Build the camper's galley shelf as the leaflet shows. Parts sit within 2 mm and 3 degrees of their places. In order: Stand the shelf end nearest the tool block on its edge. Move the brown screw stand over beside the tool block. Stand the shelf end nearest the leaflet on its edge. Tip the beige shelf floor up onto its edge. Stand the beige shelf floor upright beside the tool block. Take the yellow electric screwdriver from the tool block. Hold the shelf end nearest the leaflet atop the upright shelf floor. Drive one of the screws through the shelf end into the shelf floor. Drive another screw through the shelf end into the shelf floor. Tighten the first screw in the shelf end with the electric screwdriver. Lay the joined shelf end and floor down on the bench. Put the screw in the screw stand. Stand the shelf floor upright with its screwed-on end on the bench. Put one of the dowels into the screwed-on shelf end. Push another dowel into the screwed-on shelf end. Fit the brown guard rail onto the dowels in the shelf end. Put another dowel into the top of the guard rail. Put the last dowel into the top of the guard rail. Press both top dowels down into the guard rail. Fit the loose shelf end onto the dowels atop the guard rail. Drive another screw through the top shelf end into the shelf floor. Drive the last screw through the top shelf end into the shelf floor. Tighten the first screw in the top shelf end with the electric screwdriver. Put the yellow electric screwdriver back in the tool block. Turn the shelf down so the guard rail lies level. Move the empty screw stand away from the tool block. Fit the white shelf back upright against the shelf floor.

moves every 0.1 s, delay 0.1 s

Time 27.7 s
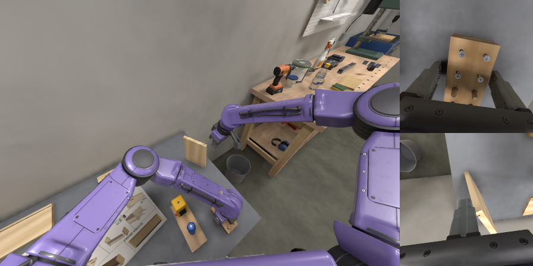C548 R520637352478597512428492432000e589543299 L530690288500600500581500558083e460589299

L500460500e494475505
L500460500e492475505
L500474499e494484503
L500489500e498493501
Le499500500
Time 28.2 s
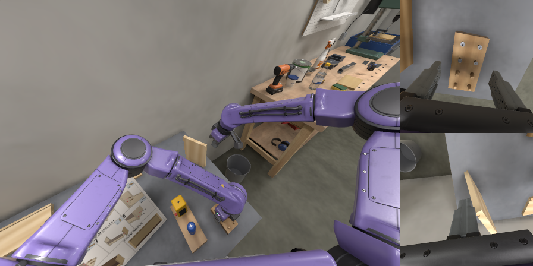C548 R520636352478597512428492432000e589543299 L530676288500600501581499558083e458580301

hold
hold
hold
L500477500
L500454500
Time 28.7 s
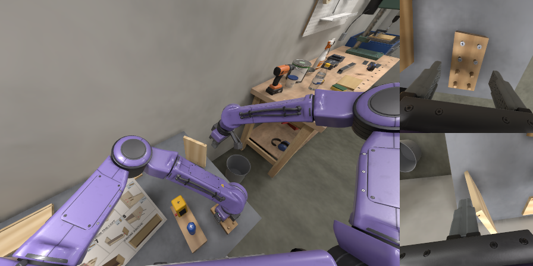C548 R520637352478597512428492432000e589543300 L530676288500600500581500558083e457581301

L500436500e488460502
L499433499e486461500
L499432500e487463498
L500432500e489461495
L500431500e490462493
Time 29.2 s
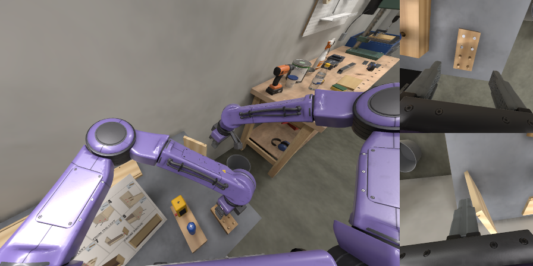C548 R520637352478597512428492432000e589543300 L530649288500600501581499558083e453566301

L500431499e490464492
L500431499e491464490
L500435500e492467489
L500454500
L500476500
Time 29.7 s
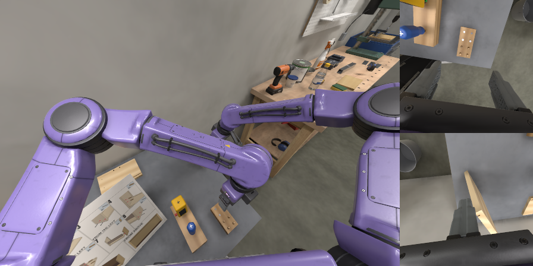C548 R520637352478597512428492432000e589543300 L530620288500600501581499558083e448550297

hold
hold
hold
B499500499
B494500490
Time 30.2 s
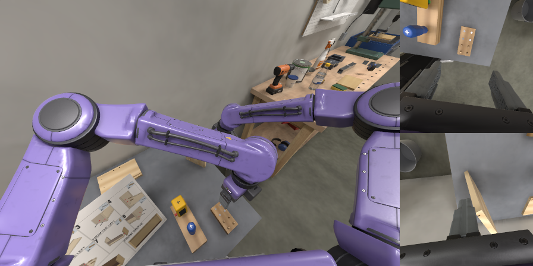C548 R520636352478597512428492432000e589543299 L530617288500600500581500558083e447546296

B485500473
R502499498 B474501455
L503499495 B466502441
R504497495 B462502435
L502499496 B462502436
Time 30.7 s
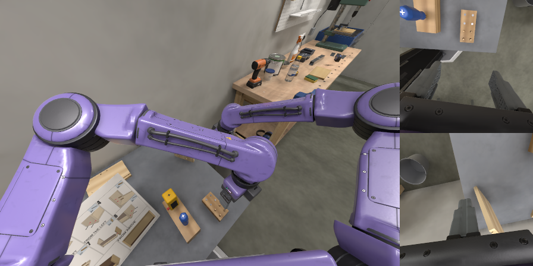C548 R520637352478597511428491432000e587543303 L530617288500600500581500558083e445547296

B466502444
B474501457
B485501476
R497502503 B493500496
L498501504 B489500516
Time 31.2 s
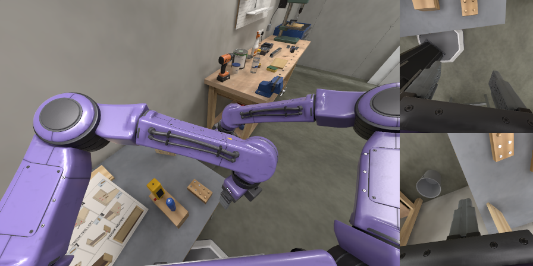C548 R520636353478597512428492432000e589543301 L530617289500600501581500558083e447547298

B476499535
R497498498 L497499498 B462498551
R497495492 B454498561
R497495491 B450497565
B452497563
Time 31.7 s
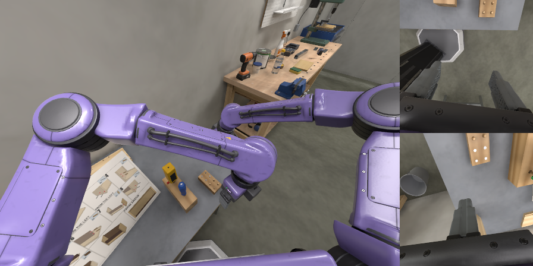C548 R520636352478597511428492432000e591543300 L530617288500600500581500558083e450547300

B459498554
B471499537
B484500520
R502501503 B499500511
R502501502 L501501502 B513500516
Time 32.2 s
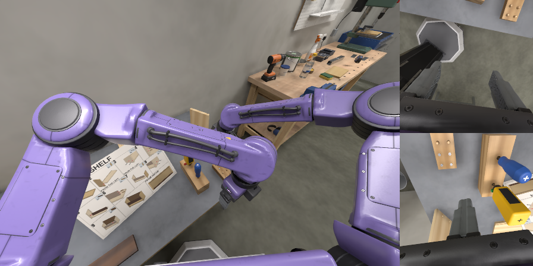C548 R519636353478597512428492432000e589543301 L530617289500600501581499558083e448547297

L500501503 B526501531
B537501547
R496502505 B546502559
B553503568
B556504573
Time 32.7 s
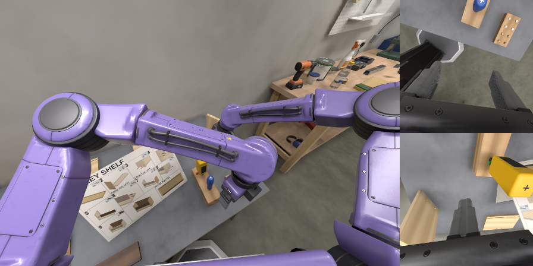C548 R519636352478597512428492432000e591543294 L530617288500600501581500558083e449546295

R498500500 L498500500 B556504571
B552503566
B546502558
B538502547
B527501535
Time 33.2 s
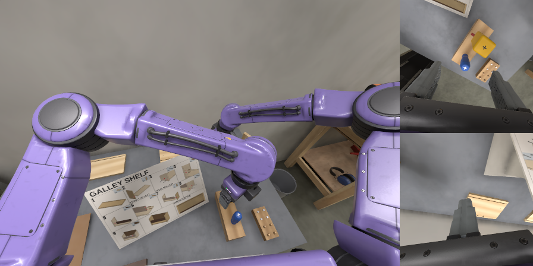C548 R519637352478597511428491432000e591543295 L530617288500600500581500558083e449546294

R501498497 B514501518
R502498496
L503498495
R503498496
hold
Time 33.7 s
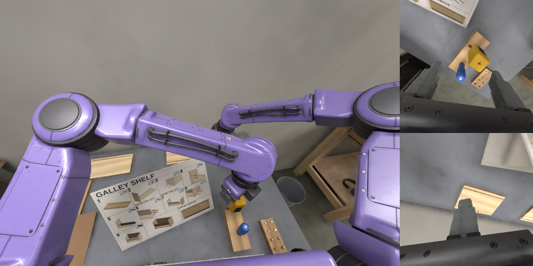C548 R519636352478597512428492432000e589543300 L530617289500600501581500558083e447547297

hold
hold
hold
hold
hold
